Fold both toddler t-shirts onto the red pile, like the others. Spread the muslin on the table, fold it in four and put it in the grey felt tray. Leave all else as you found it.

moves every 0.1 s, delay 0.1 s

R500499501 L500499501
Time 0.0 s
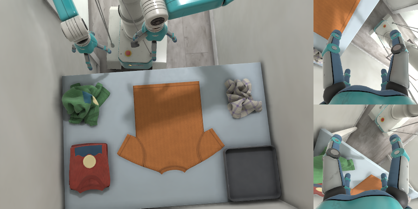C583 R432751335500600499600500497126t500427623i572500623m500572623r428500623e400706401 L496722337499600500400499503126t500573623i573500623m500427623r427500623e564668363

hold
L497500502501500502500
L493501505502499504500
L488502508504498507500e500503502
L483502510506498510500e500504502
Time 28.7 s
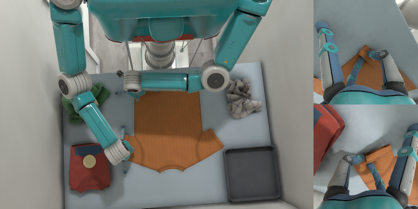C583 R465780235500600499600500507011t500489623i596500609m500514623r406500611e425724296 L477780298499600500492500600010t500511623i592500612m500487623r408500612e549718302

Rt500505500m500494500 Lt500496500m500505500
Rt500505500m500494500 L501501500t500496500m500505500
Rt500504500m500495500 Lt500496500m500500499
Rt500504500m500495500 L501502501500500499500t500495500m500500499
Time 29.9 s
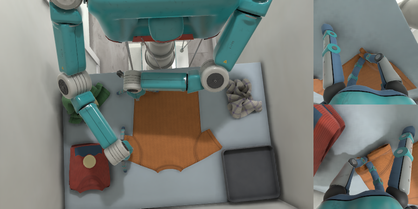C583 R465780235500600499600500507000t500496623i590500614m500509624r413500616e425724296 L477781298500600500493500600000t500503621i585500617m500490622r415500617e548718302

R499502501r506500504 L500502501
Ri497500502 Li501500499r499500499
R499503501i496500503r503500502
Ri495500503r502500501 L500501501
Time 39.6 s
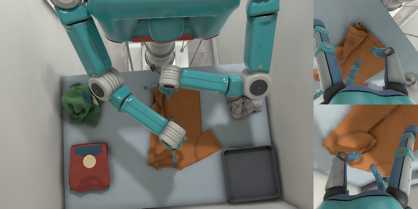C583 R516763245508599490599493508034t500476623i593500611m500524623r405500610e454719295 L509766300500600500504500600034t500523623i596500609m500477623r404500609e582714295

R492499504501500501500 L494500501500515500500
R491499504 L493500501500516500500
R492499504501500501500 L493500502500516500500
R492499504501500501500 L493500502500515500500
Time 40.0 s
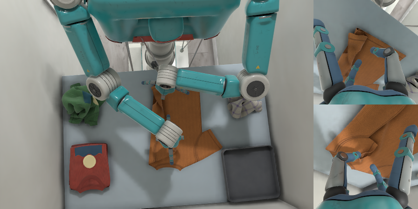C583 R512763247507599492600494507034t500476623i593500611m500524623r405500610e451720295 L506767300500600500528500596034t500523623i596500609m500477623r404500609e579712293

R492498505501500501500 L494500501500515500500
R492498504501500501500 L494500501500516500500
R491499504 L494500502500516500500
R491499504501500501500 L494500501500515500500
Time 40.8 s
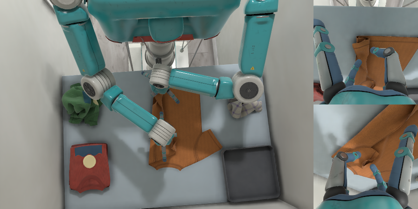C583 R505763250504600495600496507034t500476623i593500611m500524623r405500610e447723296 L501768301500600500566500575034t500523623i596500609m500477623r404500609e573709291

R492499505 L495501501500515500500e493492496
R491499504501500501500 L495501501500516500500
R491499504501500501500 L495500501500516500500
R491500504501500501500 L495500502500515500500
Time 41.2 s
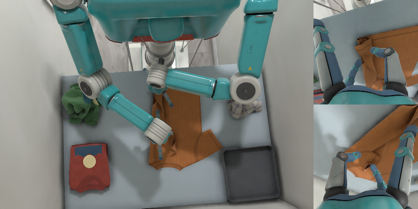C583 R501764251503600496600497507034t500476623i593500611m500524623r405500610e443724297 L499769301500600500584500555034t500523623i596500609m500477623r404500609e569705289

R492499504501499501500 L495501502500515500500
R491499504501500501500 L495501501500516500500
R491500505501500501500 L495501501500516500500
R491500505501500501500 L495501501500515500500
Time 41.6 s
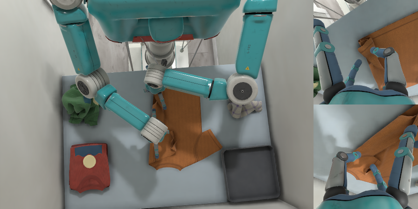C583 R497764253502600498600499507034t500476623i593500611m500524623r405500610e441725297 L497770301500600500593500536034t500523623i596500609m500477623r404500609e567704289

R491500505502500501500 L495501501500515500500
R492500504 L496501501500514500500
R493499503 L497501502500513500500
R494499503500500501500 L498500502500510500500
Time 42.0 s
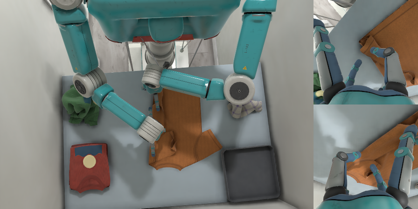C583 R494764254501600500600499508034t500476623i593500611m500524623r405500610e438727298 L495771301500600500599500515034t500523623i596500609m500477623r404500609e565703288

R496499502 L498499501500506500500
L499499500500503500500
R499499501
hold
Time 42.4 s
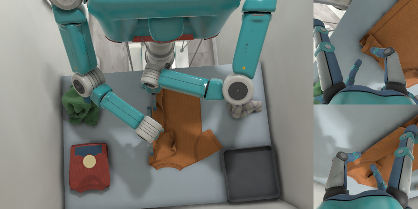C583 R492765255500600500600500508034t500476623i593500611m500524623r405500610e436727299 L494771302500600500600500507034t500523623i596500609m500477623r404500609e564702288

R500499501
hold
L498499499500500501500
L495499496500500502500
L492499492500500503500
L490498489499499504500
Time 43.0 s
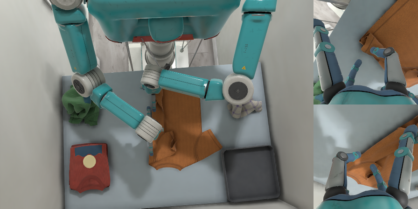C583 R492765255500600500600500508034t500476623i593500611m500524623r405500610e436727299 L494771301499600500600501507034t500523623i596500609m500477623r404500609e564702288

L490498488499500505500
L490499488499500506500
Ri503500497 L490499488500500506500r501500500
Ri505500495 L491498489499500506500
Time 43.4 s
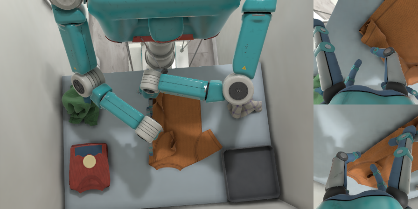C583 R492765255500600500600501508034t500476623i591500613m500524623r405500610e436727299 L489771296492600499599508508034t500523623i596500609m500477623r405500610e564702288

Ri508500493 L492498490499501506500
Ri510500491 L492498491499502506500r493500494
Ri512500489 L494503491r491500492
Ri514500488 L495508492r490500492
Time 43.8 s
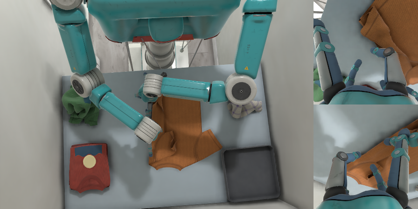C583 R491765254499600500600501510034t500476623i586500617m500524623r405500610e436727298 L487771292483599499598517510034t500523623i596500609m500477623r411500614e566704289

Ri518500484 L496510494r490500492
Ri519500483 L498509495
Ri523500480 L504506498r496500496
Ri525500478 L511504500r498500497
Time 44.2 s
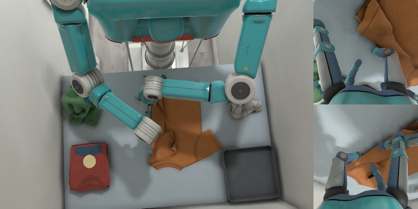C583 R491765254499600498600501510034t500476623i580500621m500524623r405500610e435727299 L487775290482598496598519510034t500523623i596500609m500477623r400500605e567706290

Ri523500478 L515503503
Ri513500485 L516500506
R500499501501501500500i501500499 L515498508r500500501
Ri495500505 L513498510
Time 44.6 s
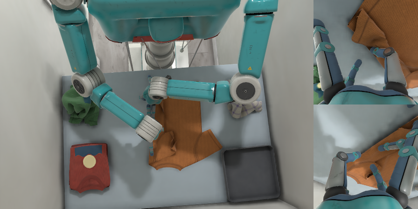C583 R492765255500600500600500508034t500476623i603500602m500524623r405500610e436727299 L493776291482598498598518508034t500523623i596500609m500477623r402500606e573706289

Ri494500506 L512498511r501500501
Ri497500503 L512498511r502500502
L511498511
Ri501500499 L511498511
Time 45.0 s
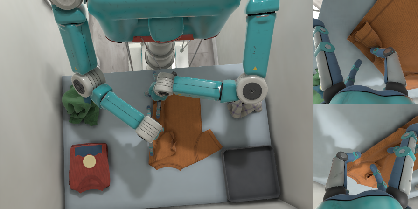C583 R493765255500600500600500508034t500476623i595500610m500524623r405500610e437727299 L498776295483598498598518507034t500523623i596500609m500477623r403500607e578706290

Ri502500498 L511498511e510498500
L511499510
L513499508
L514499508
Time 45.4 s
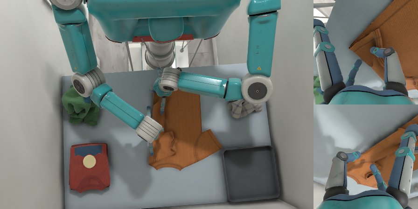C583 R492765255500600500600500508034t500476623i595500610m500524623r405500610e437727299 L503776300483598498598517507034t500523623i596500609m500477623r404500609e582706290

L514499507
L514499506
L514498504
L513496503
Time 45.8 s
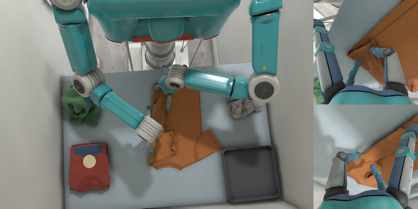C583 R492765255500600500600500508034t500476623i595500610m500524623r405500610e437727299 L509776302483598498598517507034t500523623i596500609m500477623r404500609e588706291

L512494502
L511492501
L508493501
L505495501
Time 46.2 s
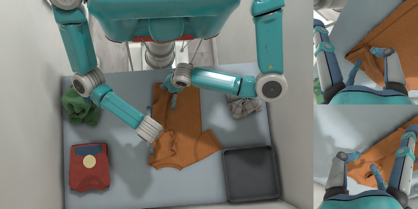C583 R493765255500600500600500508034t500476623i595500610m500524623r405500610e437727299 L514774302483598498598517507034t500523623i596500609m500477623r404500609e593704291

L502496501
hold
hold
hold
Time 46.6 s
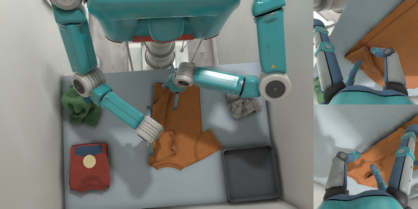C583 R493765255500600500600500508034t500476623i595500610m500524623r405500610e437727299 L515773303483598498598517507034t500523623i596500609m500477623r404500609e594703291

L500499499
L498499493498500500500
L494498482495500499500e496505501
L491496469492501498500e494511503
L492494458490500496500e492514505
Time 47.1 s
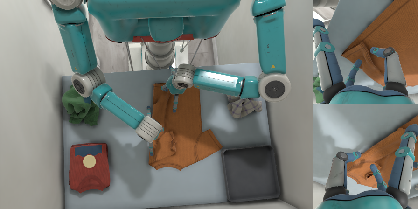C583 R493765255500600500600500508034t500476623i595500610m500524623r405500610e437727299 L513773297484598494598517506034t500523623i596500609m500477623r404500609e592705292

L495491449490499494500e489515506
L499490444491498492500e487517507
L507489443493498490500e487518508
L515486447496498490500e488516508
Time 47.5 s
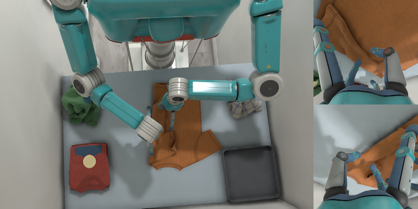C583 R492765255500600500600500508034t500476623i595500610m500524623r405500610e437727299 L512769274494598480600508506034t500523623i596500609m500477623r404500609e587712294

L521483452500500492500e492513508
L526482458502503494500e495511507
L529482464504505496500e498509506
L531484470506505498500e499507505
